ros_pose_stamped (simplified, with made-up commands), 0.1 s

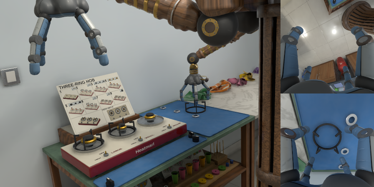R 511 -664 94, 0 0 -100, 91 42 0, 155, tips 0 -87 179, 87 -1 179, 0 88 179, -88 0 179. L 359 624 581, 0 0 -100, 0 -100 0, 195, tips 0 110 179, 110 0 179, 0 -110 179, -110 0 179. Base. Camera -171 1145 661, 51 -82 -25, -86 -51 -10
right_pose: {position: {x: 0.5107, y: -0.6640, z: 0.0941}, orientation: {x: -0.538, y: -0.843, z: 0.000, w: 0.002}}
right_gripper: {position: 0.1552}
right_thumb: {thumb_x: 0.0000, thumb_y: -0.0872, thumb_z: 0.1794}
right_index: {index_x: 0.0866, index_y: -0.0005, index_z: 0.1788}
right_middle: {middle_x: -0.0003, middle_y: 0.0875, middle_z: 0.1788}
right_ring: {ring_x: -0.0877, ring_y: 0.0002, ring_z: 0.1790}
left_pose: {position: {x: 0.3590, y: 0.6235, z: 0.5810}, orientation: {x: 1.000, y: -0.001, z: 0.000, w: 0.000}}
left_gripper: {position: 0.1954}
left_thumb: {thumb_x: 0.0000, thumb_y: 0.1097, thumb_z: 0.1789}
left_index: {index_x: 0.1098, index_y: 0.0000, index_z: 0.1788}
left_middle: {middle_x: 0.0000, middle_y: -0.1098, middle_z: 0.1788}
left_ring: {ring_x: -0.1098, ring_y: 0.0000, ring_z: 0.1788}
base: {forward: 0.0000, left: 0.0000, turn_left: 0.000}

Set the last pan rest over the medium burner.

right_pose: {position: {x: 0.5116, y: -0.6648, z: 0.0839}, orientation: {x: -0.538, y: -0.843, z: 0.000, w: 0.003}}
right_gripper: {position: 0.1553}
right_thumb: {thumb_x: 0.0000, thumb_y: -0.0874, thumb_z: 0.1794}
right_index: {index_x: 0.0867, index_y: -0.0005, index_z: 0.1787}
right_middle: {middle_x: -0.0003, middle_y: 0.0877, middle_z: 0.1795}
right_ring: {ring_x: -0.0874, ring_y: 0.0002, ring_z: 0.1782}
left_pose: {position: {x: 0.3589, y: 0.6232, z: 0.5811}, orientation: {x: 1.000, y: -0.001, z: 0.000, w: 0.000}}
base: {forward: 0.0000, left: 0.0001, turn_left: 0.000}
